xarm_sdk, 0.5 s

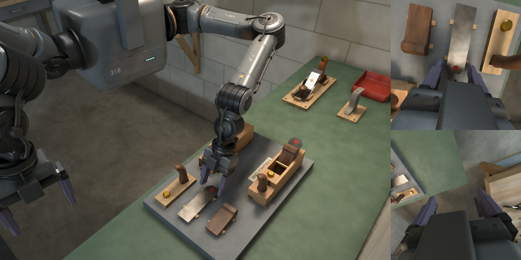R 503 -433 322, 0 0 -100, 0 -100 0, 94. L 499 -4 60, 6 -33 -94, -99 -17 0, 60. Base. Camera 958 -414 803, -61 46 -64, 62 78 -3
right.set_servo_cartesian([503.0, -433.4, 321.6, 180.0, 0.0, 0.0])
right.set_gripper_position(850)
left.set_servo_cartesian([499.0, -4.1, 59.8, -179.8, -19.9, -80.3])
left.set_gripper_position(543)
base.move(0.0, 0.0, 0.0)

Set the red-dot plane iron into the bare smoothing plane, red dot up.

right.set_servo_cartesian([502.4, -433.3, 321.5, 180.0, 0.0, 0.0])
left.set_servo_cartesian([499.3, -8.5, 46.4, -180.0, -19.8, -80.3])
